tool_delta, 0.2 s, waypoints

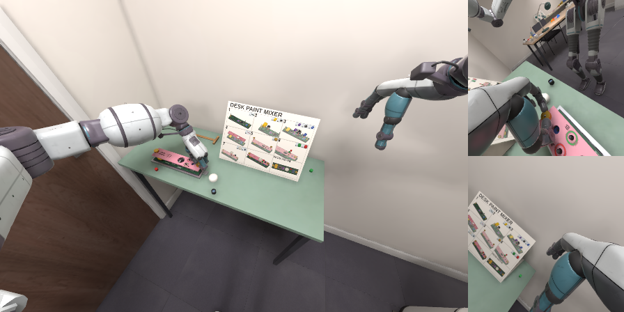R 393 276 367, 0 100 0, 16 0 99, 119, tips 21 -14 152, 30 130 154, 6 130 155. L -167 598 485, 0 100 1, -78 -1 62, 7, tips 27 -38 133, 30 -74 136, 9 -56 79. Base. Head 9 48. Camera 645, 0 74 67, 100 0 0

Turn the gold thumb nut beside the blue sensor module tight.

R500500500 L501500501500500507493t499482492i500519489m500500500 B500500500 E500500
